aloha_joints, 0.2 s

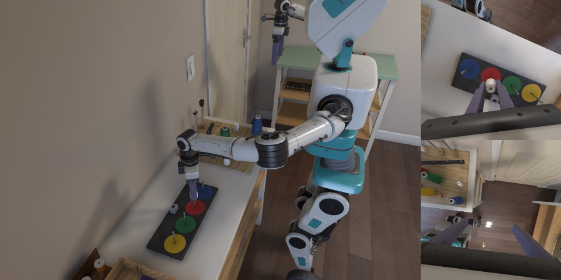R joints 136 68 -106 106 -65 112 -140, 367 -358 348, 0 0 -100, 0 -100 0, 128. L joints 108 64 -123 82 -80 75 -134, 481 462 98, 0 0 -100, -52 85 0, 30. Torso joints 391. Base. Camera 88 1150 947, 33 -73 -60, -92 -39 -3
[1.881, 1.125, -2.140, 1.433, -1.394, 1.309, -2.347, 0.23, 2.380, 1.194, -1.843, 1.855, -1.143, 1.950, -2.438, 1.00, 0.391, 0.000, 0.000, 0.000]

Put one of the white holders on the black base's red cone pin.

[1.820, 1.118, -2.145, 1.426, -1.410, 1.240, -2.342, 0.19, 2.380, 1.194, -1.843, 1.854, -1.143, 1.949, -2.438, 1.00, 0.391, 0.000, 0.000, 0.000]
